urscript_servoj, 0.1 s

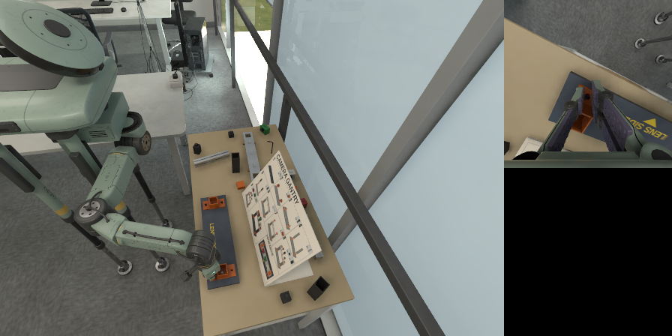R joints 103 92 -85 83 91 -95 -50, 509 -512 39, 0 -1 -100, -51 86 -1, 13. Torso joints 620. Base. Camera 587 -794 939, 12 64 -76, 99 -14 4
servoj([1.7922, 1.6003, -1.4854, 1.4541, 1.5855, -1.6550, -0.8757])
rq_move(228)
set_torso([0.620])
set_base([0.000, 0.000, 0.0000])

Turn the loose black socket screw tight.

servoj([1.7818, 1.5927, -1.4760, 1.4378, 1.5787, -1.6669, -1.1389])
rq_move(255)
